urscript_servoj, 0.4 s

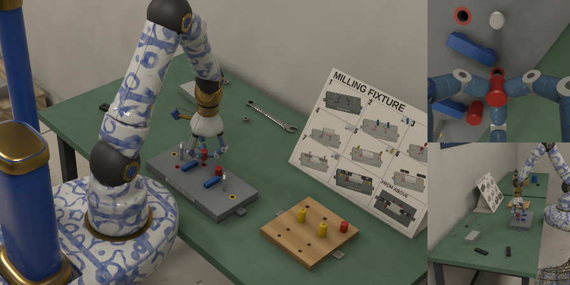R joints -7 26 9 123 -5 31 19, 422 99 63, -1 2 -100, 100 0 -1, 15, tips 0 -18 132, 13 7 132, -12 7 132. Torso joints 575. Base. Camera -577 -969 1196, 56 58 -60, 74 -67 4
servoj([-0.1151, 0.4510, 0.1572, 2.1547, -0.0850, 0.5443, 0.3342])
rq_move(229)
set_thumb([0.000, -0.018, 0.132])
set_index([0.013, 0.007, 0.132])
set_middle([-0.012, 0.007, 0.132])
set_torso([0.575])
set_base([0.000, 0.000, 0.0000])

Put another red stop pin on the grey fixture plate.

servoj([-0.1191, 0.4753, 0.1519, 2.1548, -0.0903, 0.5188, 0.3376])
rq_move(254)
set_thumb([0.000, -0.013, 0.129])
set_index([0.004, 0.002, 0.126])
set_middle([-0.004, 0.002, 0.126])
